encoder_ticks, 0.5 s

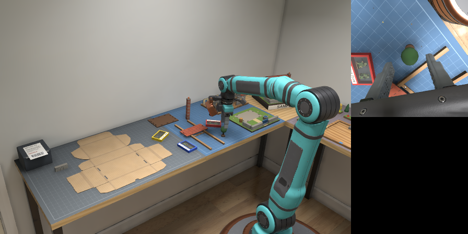R joints 12 -12 120 0 72 -71, 512 -92 79, 0 0 -100, -86 50 0, 54. Base. Camera -553 1078 942, 69 -55 -47, -61 -79 3
2179,1914,3412,2047,2863,1238,54,0,0,2048

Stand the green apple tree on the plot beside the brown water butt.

2179,1924,3447,2047,2818,1238,54,0,0,2048
